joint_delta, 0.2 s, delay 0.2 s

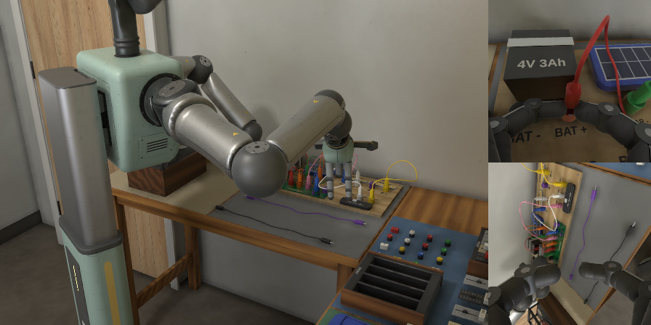R joints 111 101 -104 129 -53 8 -102, 476 -349 283, 55 44 -71, -48 -52 -71, 16, tips 0 -18 129, 23 102 130, 0 16 131, -23 102 129. L joints 83 12 -132 82 -39 -60 -97, 692 135 33, 83 20 -52, 24 -97 1, 6, tips 0 13 129, 23 -89 140, 0 -10 130, -23 -89 139. Torso joints 778. Base. Camera -449 -1267 849, 51 76 -40, 82 -56 -3

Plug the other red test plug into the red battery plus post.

R501495502497497501504499t500500500i500501499m500500500r500500500 L485501500488517499478494t500480486i500506503m500528477r500508505 T498 B500500500
